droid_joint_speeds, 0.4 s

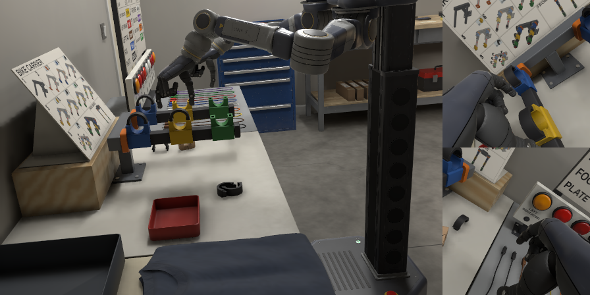R joints 60 77 -84 110 48 -64 55, 539 -200 202, 16 13 -98, 99 0 17, 50, tips 15 3 124, 15 91 126, 6 44 74, -10 40 66, -21 40 59. L joints 50 89 -77 84 66 -72 36, 606 256 248, 0 0 -100, -100 -1 0, 51, tips 15 -2 125, 15 -92 125, 6 -43 74, -10 -41 66, -21 -39 59. Torso joints 579. Base. Camera 511 1534 560, -2 -94 -34, -100 5 -8

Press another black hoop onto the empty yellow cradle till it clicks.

[-0.56, -0.20, 0.01, -0.81, 0.11, 0.37, -0.06, 0.48, 0.000, 0.000, 0.000, 0.000, 0.000, 0.000, 0.000, 0.000, 0.000, 0.000, 0.000, 0.000, 0.000, 0.000, 0.000, -0.01, 0.16, 0.10, -0.05, 0.15, -0.11, -0.04, 0.47, 0.000, 0.000, 0.000, 0.000, 0.000, 0.000, 0.000, 0.000, 0.000, 0.000, 0.000, 0.000, 0.000, 0.000, 0.000, 0.002, 0.000, 0.000, 0.000]
